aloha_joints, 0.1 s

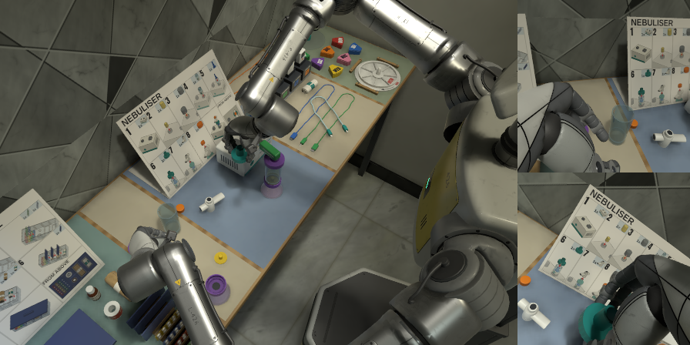R joints 106 40 -104 103 -111 72 -67, 605 -65 1059, 0 1 -100, 93 -37 0, 41, tips 14 21 134, 26 78 136, 6 78 135, -11 47 60. L joints 42 57 -38 99 84 -55 37, 679 221 1012, -25 -56 -79, -96 25 12, 14, tips 15 -29 134, 16 -73 135, 7 -47 80, -11 -43 71. Torso joints 802. Base. Camera 331 572 1915, 19 -56 -81, -94 -35 2
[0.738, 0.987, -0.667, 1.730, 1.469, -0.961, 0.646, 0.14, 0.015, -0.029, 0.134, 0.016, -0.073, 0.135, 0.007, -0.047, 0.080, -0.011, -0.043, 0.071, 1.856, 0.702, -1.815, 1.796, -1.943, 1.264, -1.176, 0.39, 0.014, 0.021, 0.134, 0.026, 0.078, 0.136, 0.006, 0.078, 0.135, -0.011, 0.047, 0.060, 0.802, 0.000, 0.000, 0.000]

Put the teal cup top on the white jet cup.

[0.738, 0.987, -0.667, 1.729, 1.469, -0.962, 0.646, 0.14, 0.016, -0.029, 0.134, 0.016, -0.072, 0.135, 0.007, -0.047, 0.080, -0.011, -0.043, 0.071, 1.844, 0.866, -1.836, 1.850, -1.984, 1.127, -1.383, 0.25, 0.015, 0.050, 0.126, 0.024, 0.062, 0.132, 0.006, 0.063, 0.130, -0.011, 0.046, 0.060, 0.802, 0.000, 0.000, 0.000]
